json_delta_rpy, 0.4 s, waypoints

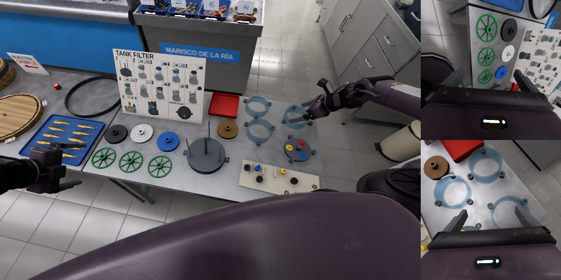R 496 -547 112, 48 31 -82, 53 -85 0, 110. L 458 316 195, 46 -32 -83, 74 -38 56, 110. Base. Head -17 58. Camera 120 -21 710, 50 -15 -85, -29 -96 0

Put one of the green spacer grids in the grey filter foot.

{"right": {"position": {"x": -0.2, "y": -1.2, "z": -0.2}, "rotation": {"roll": 0.2, "pitch": 0.0, "yaw": -0.1}}, "left": {"position": {"x": 18.6, "y": -52.6, "z": -41.6}, "rotation": {"roll": 13.4, "pitch": -11.9, "yaw": -22.0}}, "base": {"forward": 0.0, "left": 0.3, "turn_left": 0.1}}
